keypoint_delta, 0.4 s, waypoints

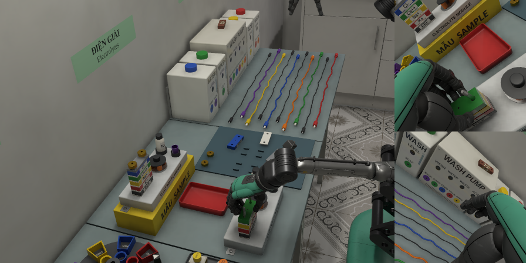R 389 590 1679, 0 100 0, -94 0 35, 96, tips 15 -12 123, 21 106 124, 4 106 125, -13 107 122, -28 104 102. L 69 818 839, 2 100 6, 90 1 -45, 25, tips 15 -26 124, 21 -66 125, 4 -66 125, -12 -64 122, -28 -64 109. Base. Camera 929, -5 56 83, 100 8 0

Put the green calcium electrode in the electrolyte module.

L500498500504499499496499503t500501500i500498500m499498500r500497500l500497500 B500500500
